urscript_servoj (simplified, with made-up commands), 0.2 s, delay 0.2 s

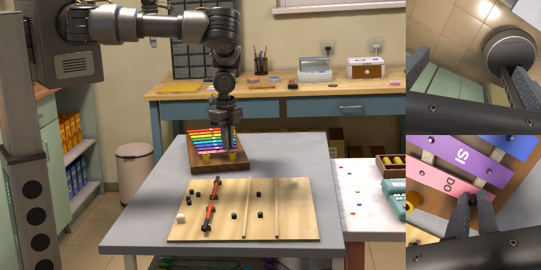R joints 86 38 -115 102 -64 -8 -134, 485 -290 872, 0 0 -100, 96 28 0, 12. L joints 129 38 -124 109 -73 26 136, 498 308 1155, 0 0 -100, -34 -94 0, 110. Torso joints 811. Base. Camera -386 -1871 1413, 43 86 -27, 89 -46 -7
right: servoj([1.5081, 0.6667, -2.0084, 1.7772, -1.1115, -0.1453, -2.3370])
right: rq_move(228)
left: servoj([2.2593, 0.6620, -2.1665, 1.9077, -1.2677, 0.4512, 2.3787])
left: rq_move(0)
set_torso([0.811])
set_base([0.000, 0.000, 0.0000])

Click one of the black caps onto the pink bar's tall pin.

right: servoj([1.4682, 0.6540, -2.0160, 1.7269, -1.0796, -0.1568, -2.3723])
right: rq_move(254)
left: servoj([2.2538, 0.6536, -2.1683, 1.8936, -1.2671, 0.4541, 2.3726])
set_base([0.000, 0.000, -0.0005])
